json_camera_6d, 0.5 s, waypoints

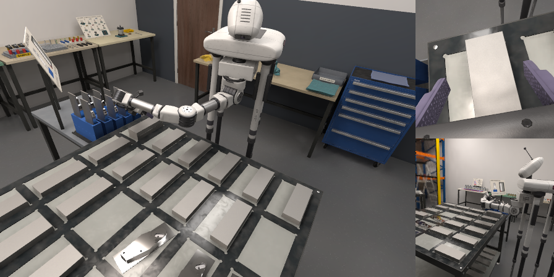R -378 -149 1384, 33 29 90, 83 37 -42, 96. Base. Camera 820, 6 -81 -58
{"arm": {"position": [-0.378, -0.149, 1.384], "rotation": [0.454, -0.883, 0.115, 0.826, 0.370, -0.424], "gripper": 0.096}, "base": [0.000, 0.000, 0.000]}

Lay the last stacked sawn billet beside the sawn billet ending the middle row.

{"arm": {"position": [-0.378, -0.146, 1.377], "rotation": [0.444, -0.891, 0.091, 0.827, 0.369, -0.425], "gripper": 0.096}, "base": [0.000, 0.000, 0.000]}
